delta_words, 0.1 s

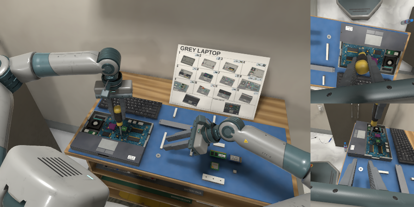R 47 756 521, -76 61 21, 27 1 96, 32. L -148 699 612, 0 100 0, -100 0 -4, 29. Base. Camera 1696, 0 72 70, 100 0 0

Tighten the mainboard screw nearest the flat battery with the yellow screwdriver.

R right 0 L down 2 near 2 cw 36 close 9 B500500500
